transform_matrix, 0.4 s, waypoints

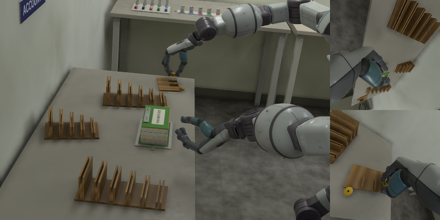R 702 -598 47, 3 0 -100, 98 -18 3, 14, tips 21 40 153, 34 74 155, 9 74 154. L 655 164 150, 80 -59 12, -18 -5 98, 22, tips 21 -37 153, 30 -80 155, 6 -79 155. Base. Camera 709 1671 907, 1 -91 -42, -100 -5 8
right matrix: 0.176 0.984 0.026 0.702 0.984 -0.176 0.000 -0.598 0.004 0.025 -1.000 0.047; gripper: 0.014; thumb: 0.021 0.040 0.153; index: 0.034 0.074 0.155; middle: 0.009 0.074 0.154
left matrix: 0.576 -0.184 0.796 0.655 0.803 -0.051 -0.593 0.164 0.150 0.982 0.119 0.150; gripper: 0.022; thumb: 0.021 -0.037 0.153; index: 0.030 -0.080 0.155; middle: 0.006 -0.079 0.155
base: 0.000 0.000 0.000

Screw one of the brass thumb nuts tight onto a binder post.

right matrix: 0.176 0.984 0.024 0.704 0.984 -0.176 0.000 -0.590 0.005 0.024 -1.000 0.098; gripper: 0.000; thumb: 0.022 0.051 0.150; index: 0.033 0.068 0.153; middle: 0.009 0.071 0.153
left matrix: 0.576 -0.184 0.796 0.655 0.803 -0.050 -0.593 0.165 0.149 0.982 0.119 0.150
